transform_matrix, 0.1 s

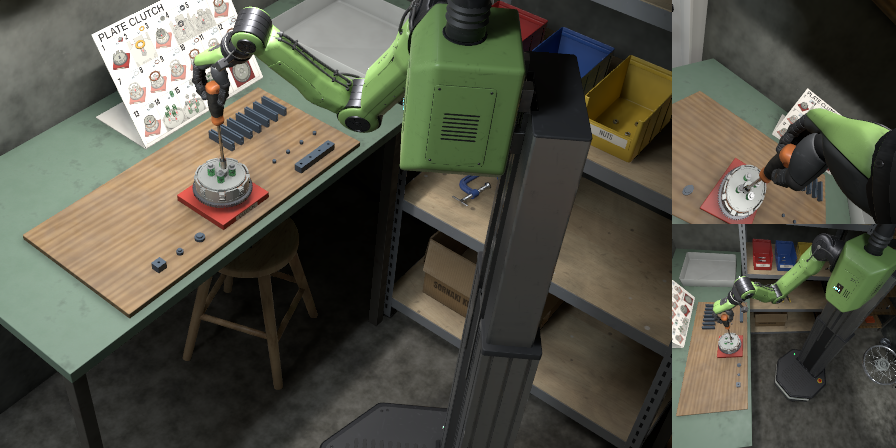R 513 -308 1174, -2 -2 -100, 82 -58 0, 24, tips 15 27 124, 24 65 125, 6 65 126, -10 42 56. Base. Camera 177 1252 2317, 3 -73 -69, -100 -8 4
matrix: 0.577 0.817 -0.016 0.513 0.817 -0.577 -0.016 -0.308 -0.023 -0.004 -1.000 1.174; gripper: 0.024; thumb: 0.015 0.027 0.124; index: 0.024 0.065 0.125; middle: 0.006 0.065 0.126; ring: -0.010 0.042 0.056
base: 0.000 0.000 0.000

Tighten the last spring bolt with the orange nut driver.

matrix: 0.598 0.801 -0.017 0.506 0.801 -0.598 -0.033 -0.315 -0.037 0.007 -0.999 1.176; gripper: 0.009; thumb: 0.017 0.043 0.120; index: 0.023 0.058 0.123; middle: 0.006 0.057 0.123; ring: -0.010 0.042 0.057
